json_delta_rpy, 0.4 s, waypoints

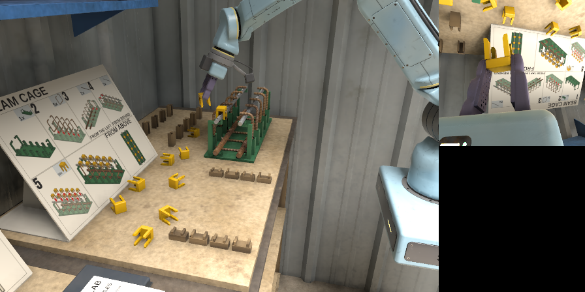R 656 -32 215, 35 21 -91, -50 87 1, 25. Base. Camera 376 880 468, 24 -89 -39, -97 -26 0

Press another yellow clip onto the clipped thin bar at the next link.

{"arm": {"position": {"x": -22.4, "y": -109.7, "z": -6.5}, "rotation": {"roll": 2.2, "pitch": -3.2, "yaw": -20.3}, "grip": 0.00}}
